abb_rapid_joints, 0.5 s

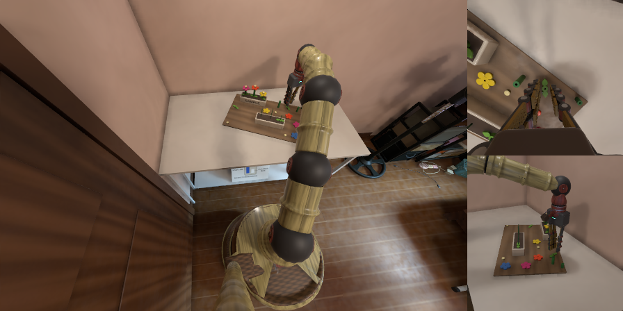R joints 23 51 5 51 0 73 -35, 759 -312 57, -1 0 -100, 20 -98 0, 21. Torso joints 14. Camera 46 175 730, 50 -9 -86, -18 -98 0
MoveAbsJ [23.1,50.7,4.7,51.4,-0.4,73.2,-34.7], vmax, fine, tool0;
g_MoveTo 21.4;
Set_torso [14.2];

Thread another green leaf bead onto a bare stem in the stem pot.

MoveAbsJ [23.0,51.3,5.6,51.9,-0.4,71.1,-34.7], vmax, fine, tool0;
